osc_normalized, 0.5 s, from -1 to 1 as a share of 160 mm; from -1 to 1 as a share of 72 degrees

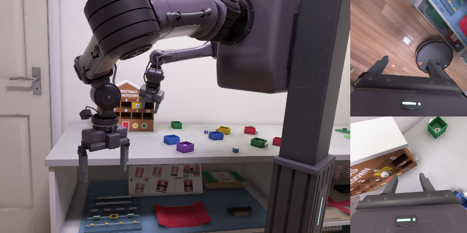R 677 -127 136, 46 -30 -84, -82 -50 -27, 59. L 270 388 71, 0 0 -100, 0 -100 0, 110. Base. Camera -323 771 372, 66 -72 -20, -73 -68 6

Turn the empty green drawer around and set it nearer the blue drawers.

[-0.178, -0.326, -0.099, 0.237, -0.108, -0.425, -0.18, 0.000, 0.000, 0.000, 0.000, 0.000, 0.000, -1.00, 0.000, 0.000, 0.000]
